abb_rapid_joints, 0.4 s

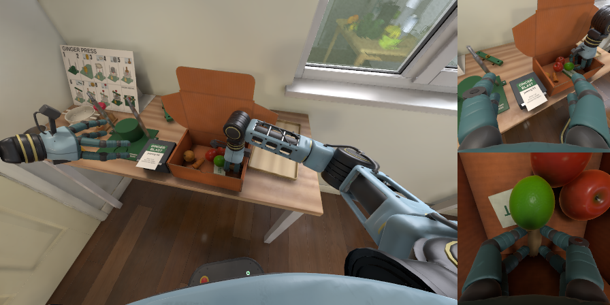R joints 57 26 -68 92 61 -95 84, 474 -82 27, 1 2 -100, 90 -43 1, 17, tips 19 -16 130, 19 17 130, -19 16 130, -19 -15 130. L joints -17 71 25 121 105 -51 58, 483 271 237, 58 -64 -50, -74 -67 0, 112, tips 19 66 131, 19 -66 131, -19 -66 131, -19 66 131. Torso joints 672. Base. Camera 125 -9 566, 62 -9 -78, -15 -99 0
T_ROB_R: MoveAbsJ [57.2,26.1,-68.3,92.1,60.7,-94.8,83.9], vmax, fine, tool0;
T_ROB_R: g_MoveTo 17.2;
T_ROB_R: Set_thumb [18.9,-16.4,130.2];
T_ROB_R: Set_index [18.6,17.0,130.4];
T_ROB_R: Set_middle [-18.6,15.7,130.3];
T_ROB_R: Set_ring [-18.6,-15.0,130.0];
T_ROB_L: MoveAbsJ [-17.1,70.5,24.6,121.3,105.3,-51.1,57.9], vmax, fine, tool0;
T_ROB_L: g_MoveTo 111.7;
T_ROB_L: Set_thumb [18.6,66.1,131.0];
T_ROB_L: Set_index [18.6,-66.1,131.0];
T_ROB_L: Set_middle [-18.6,-66.0,131.1];
T_ROB_L: Set_ring [-18.6,66.1,131.0];
Set_torso [671.5];
Set_base [0.0,0.0,0.0];

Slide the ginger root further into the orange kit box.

T_ROB_R: MoveAbsJ [56.8,25.7,-68.7,90.8,60.3,-94.1,83.2], vmax, fine, tool0;
T_ROB_R: g_MoveTo 1.5;
T_ROB_R: Set_thumb [18.9,-11.0,129.6];
T_ROB_R: Set_index [18.6,9.0,128.6];
T_ROB_R: Set_middle [-18.6,10.1,128.9];
T_ROB_R: Set_ring [-18.6,-8.1,128.5];
T_ROB_L: MoveAbsJ [-16.4,71.3,23.6,120.8,105.7,-50.6,57.9], vmax, fine, tool0;
T_ROB_L: Set_index [18.6,-66.2,131.0];
T_ROB_L: Set_middle [-18.6,-66.2,131.0];
T_ROB_L: Set_ring [-18.6,66.2,131.0];
Set_torso [670.7];
